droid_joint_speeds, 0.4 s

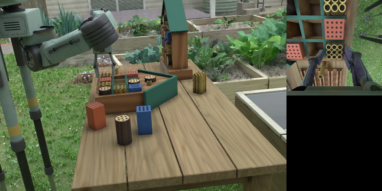R joints 49 106 -70 144 116 -88 8, 458 126 109, 0 0 -100, -100 -1 0, 60. Torso joints 620. Base. Camera 539 -1194 505, 6 93 -37, 99 -9 -7

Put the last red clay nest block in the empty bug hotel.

[0.54, -0.05, 0.39, 0.00, 0.28, -0.25, -0.04, 0.50, -0.003, 0.000, 0.000, 0.000]
